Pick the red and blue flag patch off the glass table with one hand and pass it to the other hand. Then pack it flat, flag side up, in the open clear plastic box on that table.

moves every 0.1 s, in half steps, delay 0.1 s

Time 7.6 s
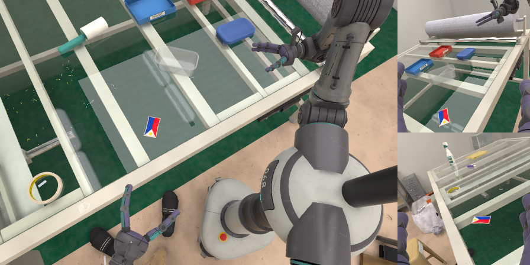C567 R551630364403507475478525594083t500450596i508549597m492549597e580577354 L487616266538507592587532462083t500550596i508451597m492451597e518599200

hold
R473504501502502490500t500504500i500496500m500496500e462498492
R429514505503506477500t500507500i500493500m500493500e418494474
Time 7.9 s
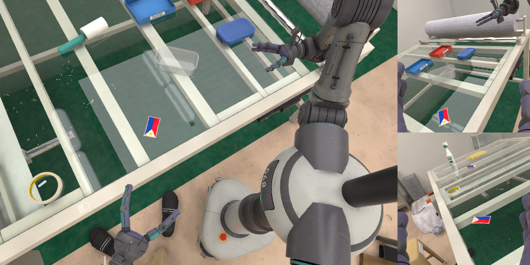C567 R549630364403510476479525595083t500451596i508548597m492548597e577576353 L487616266538507592587532462083t500550596i508451597m492451597e518599200

R400524503505510468500t500510500i500490500m500490500e406492455
R395530496505512465500t500510500i500490500m500490500e413494442
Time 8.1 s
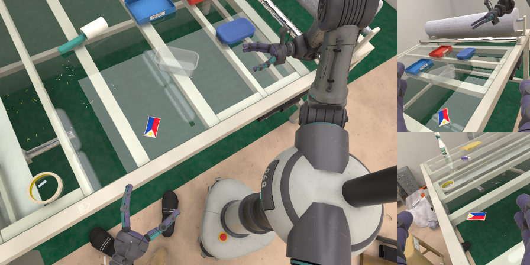C567 R541632365404518478483525595077t500456596i508543597m492543597e572576351 L487616266538507592587531462083t500550596i508451597m492451597e518599200

R401532487503514466500t500509500i500490500m500490500e419498434
R404536482503514466500t500507500i500489500m500489500
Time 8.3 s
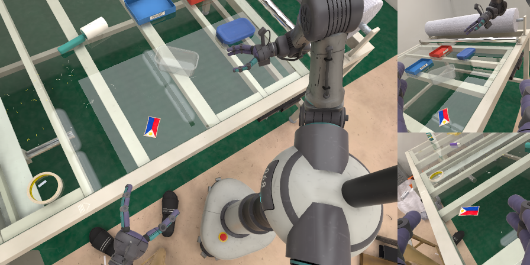C567 R530636364406531483491525596064t500462596i508537597m492537597e563575345 L487616266538507592587531462083t500550596i508451597m492451597e518599200

R406540478503516466500t500506500i500489500m500489500
R410544476505516468500t500505500i500495500m500495500
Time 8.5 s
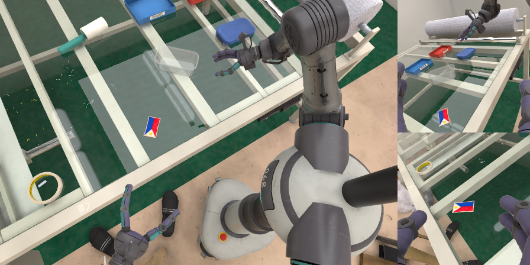C567 R520640362410543488499525597054t500466597i508531597m492531597e554576338 L487616266538507592587531462083t500550596i508451597m492451597e518599200

R414546472503516469500t500506500i500496500m500496500
R417548472503518469500t500507500i500497500m500497500e458526434
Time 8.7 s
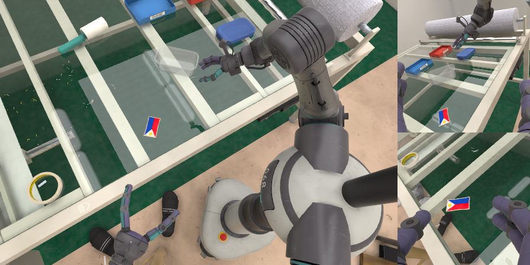C567 R510645359416553494507523597047t500469597i508527597m492527597e548578329 L487616266538507592587531462083t500550596i508451597m492451597e518599200

R420550472505518470500t500503500i500494499m500494499e472520457
R423554472503518472500t500518496i500482496m500482496e480516483
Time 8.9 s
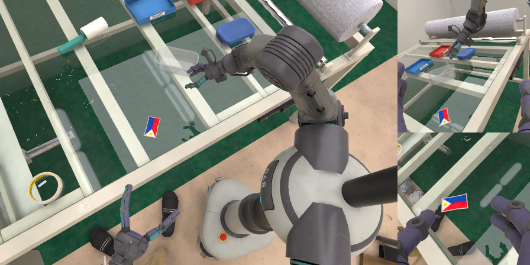C567 R499652355424565502518519596040t500473597i508524597m492524597e542581320 L487616266538507592587531462083t500550596i508451597m492451597e518599200

R427556474505518473500t500499500i500499500m500499500e476524493
R430560477506520472500t500499500e470532498
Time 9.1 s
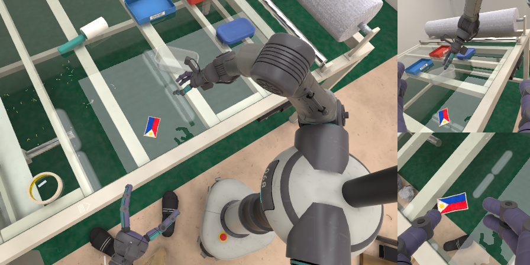C567 R492658352431572507526516595023t500481595i508516596m492516596e539584320 L487616266538507592587531462083t500550596i508451597m492451597e518599200

R432562477507520473500i500508501m500508501e467540507
R438564479507518476500
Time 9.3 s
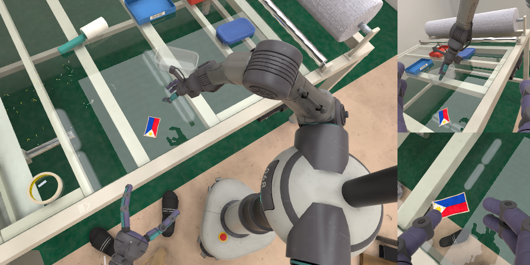C567 R486663350437577512533512594033t500476596i508521597m492521597e537586320 L487616266538507592587531462083t500550596i508451597m492451597e518599200

R442568484506518477500
R445572487509518477500
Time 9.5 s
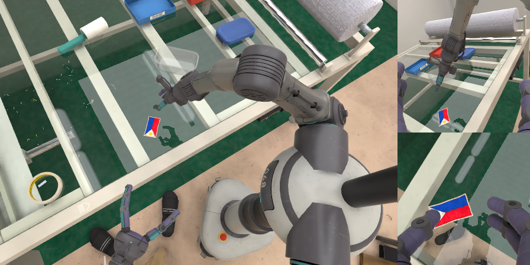C567 R479671348445582518540506592036t500476596i508523597m492523597e534591321 L487616266538507592587531462083t500550596i508451597m492451597e518599200

R452574491512518480500
R458576497512516483500
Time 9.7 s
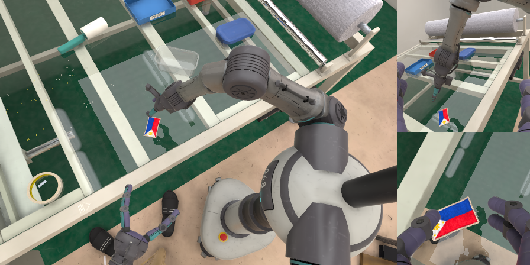C567 R474679347453585524546500589036t500476596i508524597m492524597e530598326 L487616266538507592587531462083t500550596i508451597m492451597e518599200

R472558500507512487500
R487526501
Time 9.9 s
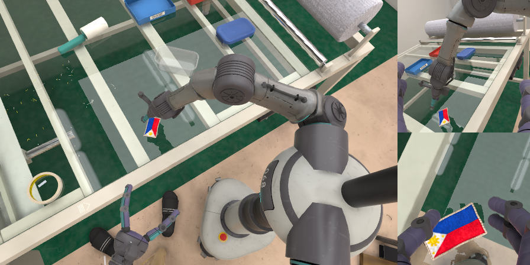C567 R470687346460587530551494586036t500476596i508524597m492524597e526607329 L487616266538507592587531462083t500550596i508451597m492451597e518599200

hold
hold
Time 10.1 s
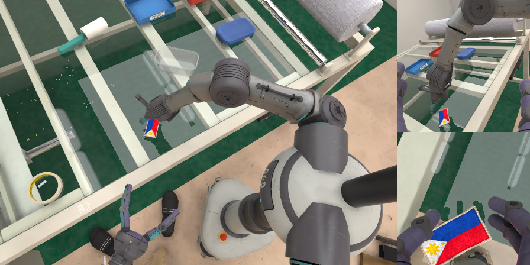C567 R469689346462587531552493585037t500476596i508524597m492524597e525612330 L487616266538507592587531462083t500550596i508451597m492451597e518599200

hold
hold
R499520501499502499500t500498500i500502500m500502500
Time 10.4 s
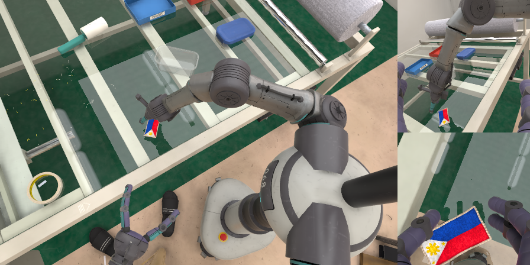C567 R469688346462587531552493585037t500476596i508524597m492524597e525612330 L487616266538507592587531462083t500550596i508451597m492451597e518599200

R496542504497502494500
R496546504t500498500
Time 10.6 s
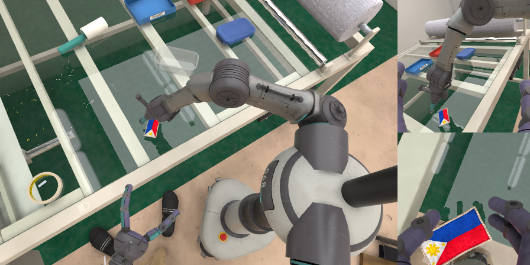C567 R469690346462587531552493585037t500476596i508524597m492524597e525613330 L487616266538507592587531462083t500550596i508451597m492451597e518599200

R497538503
R500526500
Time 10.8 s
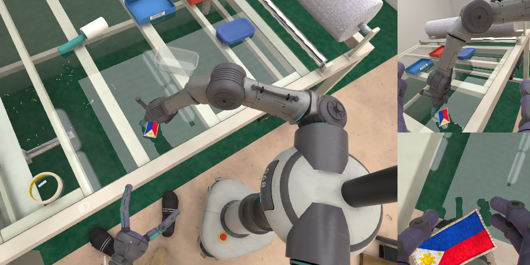C567 R468695347464588530553492585040t500474596i508525597m492525597e524619331 L487616266538507592587531462083t500550596i508451597m492451597e518599200

R501518499
R501510499
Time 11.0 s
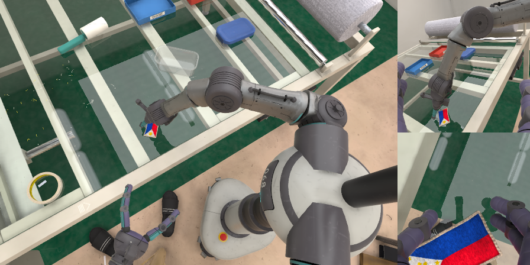C567 R468698347464588530552492585040t500474596i508525597m492525597e524622331 L487616266538507592587531462083t500550596i508451597m492451597e518599200

hold
hold
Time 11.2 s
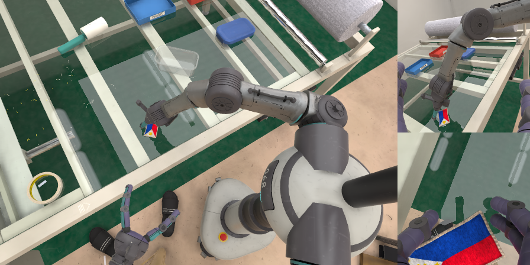C567 R468699347463588530552493585039t500475596i508525597m492526596e524622331 L487616266538507592587532462083t500550596i508451597m492451597e518599200

R511506492t500498500 L503536509500496514500t500496500i500504500m500504500
R523506483 L505572517500494531500t500493500i500507500m500507500
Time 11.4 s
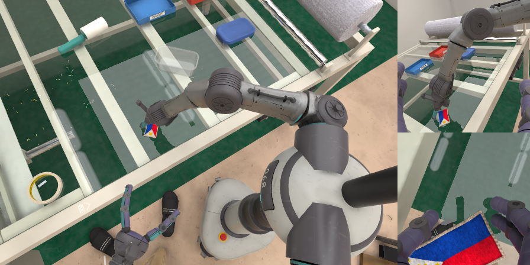C567 R469699346463588530553493585040t500475596i508525597m492526596e524622331 L487619267537508593586535463083t500549596i508452597m492452597e517600200

R522506476500504500500 L505588520498494538500t500490500i500509500m500509500
R516506476500508500500t500498501 L505588520498492538500t500490500i500510500m500510500
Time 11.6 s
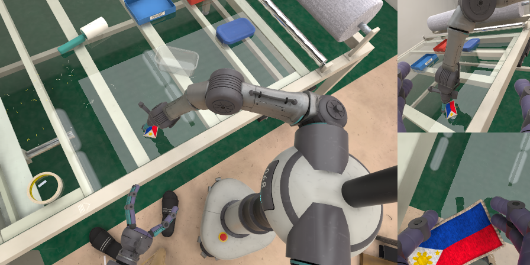C567 R471699345463588530553493585040t500474595i508525597m492526596e523620329 L488626268534512593583544464077t500545596i508456597m492456597e517601199

R513506470501510499500m500499501 L505590520500492537500t500491500i500511500m500511500
R515506463501512499500t500497501m500498501 L507590518500492537500t500493500i500511500m500511500
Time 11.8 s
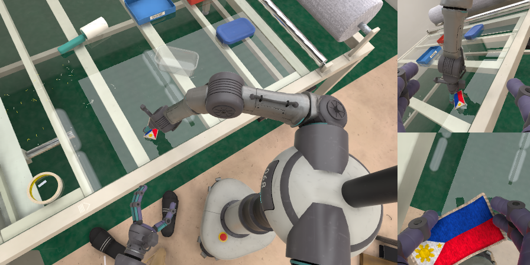C567 R472699342464588531556493583041t500475596i508525597m492528596e523619326 L488636270529517594577554466065t500538596i508462597m492462597e516604199

R516506462500510500500 L507588518500492537500t500494500i500511500m500511500
R517506461t500496501m500495500 L505588520498492538500t500495500i500511500m500511500
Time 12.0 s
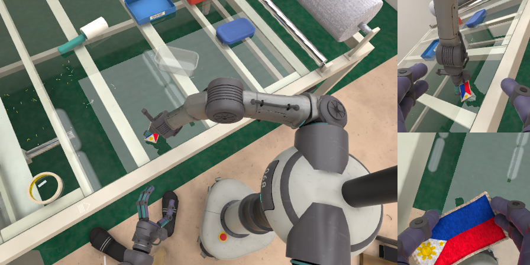C567 R473699338465588533559493580041t500475596i508525597m492529597e523618322 L489646272524521595570564468054t500534596i508469597m492469597e514608199

R516506459t500496501 L505588520498492538500t500494500i500512500m500512500
R516506459m500494500 L505588520500492537500t500493500i500505500m500505500
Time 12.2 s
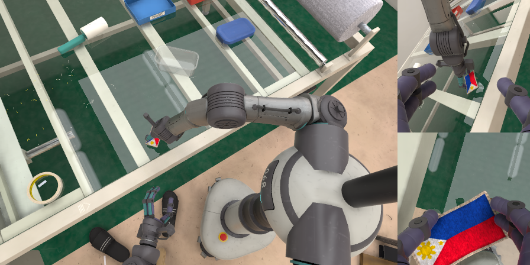C567 R475699334465588534560493580042t500474596i508525597m492529597e523617318 L489655275518525595561573470045t500531596i508475597m492475597e513613198

R517506461501496499500 L504588521500492537500t500492500i500505500m500505500
R517506461501492499500m500494500e503494475 L505588523498492538500t500492500i500504500m500504500
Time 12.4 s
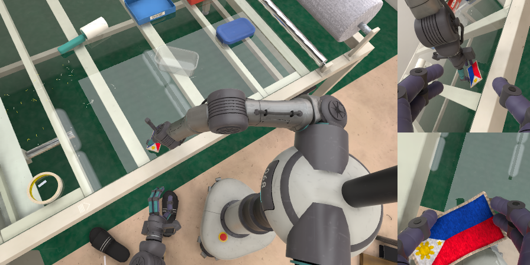C567 R476699330465588533560493580042t500473596i508525597m492527597e523616314 L490665277512527596551581471037t500527597i508479597m492479597e512620199

R517506461500488497500t500497500e503494480 L504588524498492538500t500495500
R517506461499486499500e505496473 L505588526500492537500t500494500
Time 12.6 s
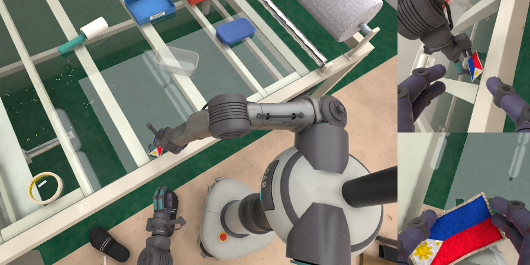C567 R478699326464588533557493582042t500473596i508525597m492526597e524615311 L490674279505529596540587472030t500522597i508482597m492482597e511627199

R517506461500482500500t500498500e505496476 L505588528500494537500t500493498i500506498m500506498
R517506461501480499500e503494489 L504586530498494538500t500497500i500501500m500501500
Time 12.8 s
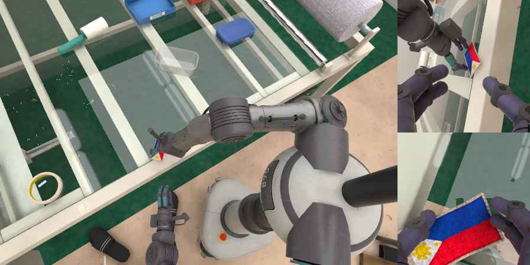C567 R480699322462588530552493585042t500472596i508525597m492526597e524614308 L491684282498529596529592473025t500519597i508483597m492483597e511636201

R513506468501482499500e501496496 L502584534500492540500t500499500i500499500m500499500
R510506476500484500500t500499500e500500497 L502578537500492537500
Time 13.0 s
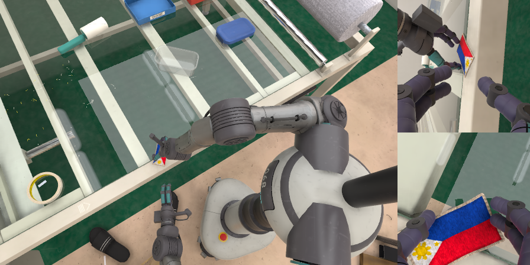C567 R481699318460587528545492589042t500472596i508525597m492526597e525612307 L491695287490528595513595473021t500517596i508485597m492485597e514651205

R507506485t500499500 L503550523498494521500
Rt500499500
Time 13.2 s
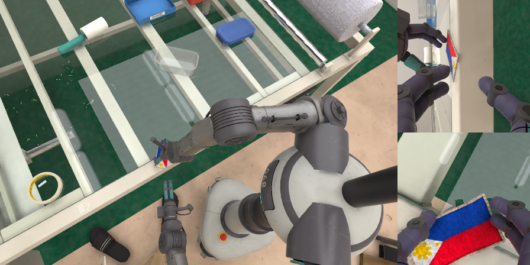C567 R482699316459587526542493591042t500473596i508525597m492526597e525612306 L491701289486528595505596473022t500517596i508484597m492484597e516656207

R503506497
hold
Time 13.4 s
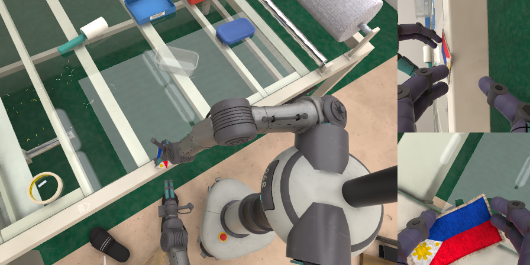C567 R482699316459587526542493591042t500473596i508525597m492526597e525612306 L491702290485528595504596472023t500517596i508483597m492483597e517658208

hold
Rt500500501
R506506494 L499500507504502501500
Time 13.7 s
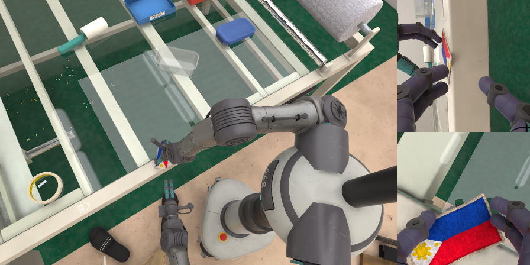C567 R482699316459587526542493591042t500472596i508525597m492526597e525612306 L491702290485528595505596472023t500517596i508483597m492483597e517658208

R509504486e500500500 L496500518510504502500
R514504480e500498500 L493500524511504500500
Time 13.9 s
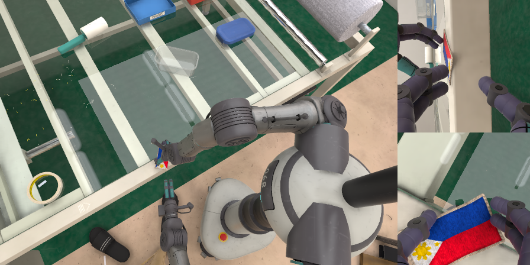C567 R482699315458587526541493591041t500473596i508525597m492526597e525612306 L491702291486526596504597474023t500517596i508483597m492483597e517658208

R516504479m500497499e501498496 L494500525511504500500
R513498485m500497499e501492507 L494502525511504503500
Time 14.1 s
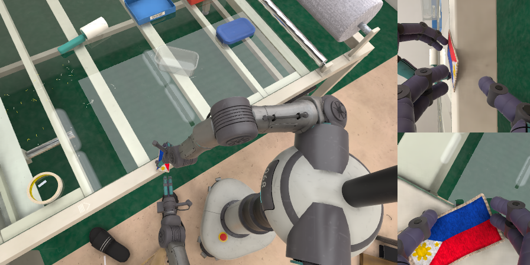C567 R484699313458587526542493591041t500474596i508525597m492525597e525611306 L490702293487522597503598479023t500517596i508483597m492483597e517659211

R504484496t500499500e500486520 L494502525511504503500
R496464507m500499500e502470534 L496500521510502502500
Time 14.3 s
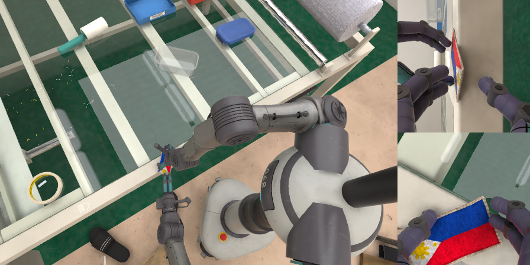C567 R485698312459587526541493591040t500473597i508525597m492524596e526611306 L489702296489517598502598483023t500517596i508483597m492483597e516661215

R494444511t500500499m500502500e508458543
R497448508e509462538
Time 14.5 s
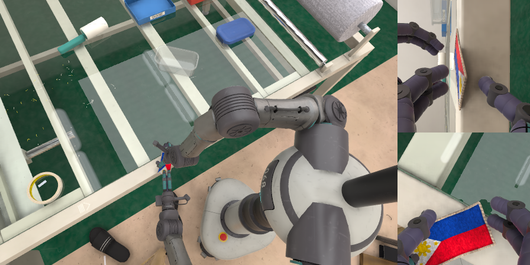C567 R484694313459587526541493591040t500473597i508525597m492523596e526608310 L489702298489514598502599486023t500517596i508483597m492483597e516662218

R497472503500498500500
hold
